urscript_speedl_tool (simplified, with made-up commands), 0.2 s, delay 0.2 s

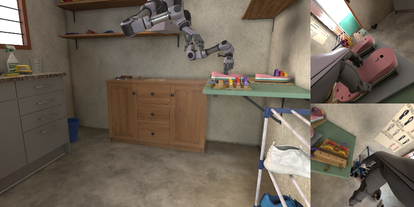R 238 -54 1314, 0 100 0, 80 0 -60, 96, tips 15 -12 123, 26 105 124, 5 106 125, -16 106 122, -40 102 103. L 577 121 1691, -1 100 -2, 31 2 95, 55, tips 15 -10 125, 23 -78 125, 5 -82 125, -12 -43 56, -28 -40 51. Base. Camera 1049, 0 22 98, 100 0 0

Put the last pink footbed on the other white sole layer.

right: speedl(in_tool([0.000, 0.000, 0.000, 0.00, 0.00, 0.00]), a=5)
right: rq_move(0)
right: set_thumb([0.000, 0.000, 0.000])
right: set_index([0.000, 0.000, 0.000])
right: set_middle([0.000, -0.040, 0.000])
right: set_ring([0.002, -0.020, 0.002])
right: set_little([0.000, 0.000, 0.000])
left: speedl(in_tool([0.000, 0.000, 0.000, 0.00, 0.00, 0.00]), a=5)
left: rq_move(148)
left: set_thumb([0.000, 0.000, 0.000])
left: set_index([0.000, 0.000, 0.000])
left: set_middle([0.000, 0.000, 0.000])
left: set_ring([0.000, 0.000, 0.000])
left: set_little([0.000, 0.000, 0.000])
set_base([0.000, 0.000, 0.00])
